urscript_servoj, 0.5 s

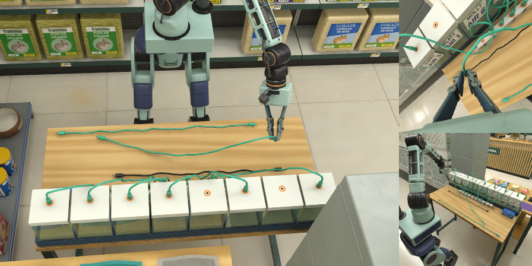R joints -50 31 -19 98 -3 28 64, 561 323 1003, 44 8 -90, -37 -89 -26, 12. Torso joints 373. Camera 1407 -89 2280, -56 10 -82, 9 99 6
servoj([-0.8805, 0.5450, -0.3278, 1.7088, -0.0518, 0.4935, 1.1134])
rq_move(233)
set_torso([0.373])

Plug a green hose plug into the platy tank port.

servoj([-1.0490, 0.5670, -0.5128, 1.7215, -0.3171, 0.3846, 1.1000])
rq_move(255)
